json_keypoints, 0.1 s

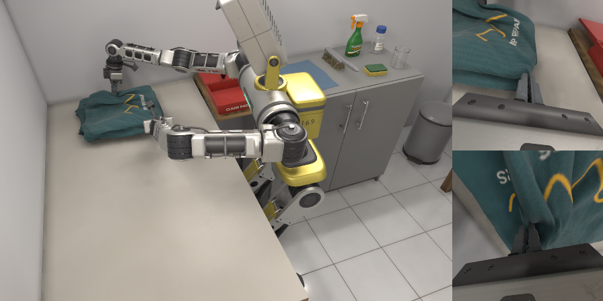R 590 -494 861, 22 9 -97, -19 98 4, 7. L 411 -269 844, 2 -86 -51, -100 -2 0, 3. Base. Camera 370 920 1748, -14 -72 -68, -98 20 -1
{"right": {"points": [563.8, -504.6, 978.0, 592.9, -507.3, 860.8, 587.9, -481.2, 862.0]}, "left": {"points": [409.1, -165.5, 904.9, 399.4, -269.2, 844.2, 422.9, -268.8, 844.2]}, "base": [0.0, 0.0, 0.000]}

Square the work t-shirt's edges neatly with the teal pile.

{"right": {"points": [563.0, -507.1, 977.9, 593.6, -513.7, 861.2, 588.4, -486.7, 861.6]}, "left": {"points": [399.1, -178.3, 916.9, 394.3, -278.9, 850.7, 415.4, -277.7, 850.8]}, "base": [-0.1, 0.0, 0.000]}
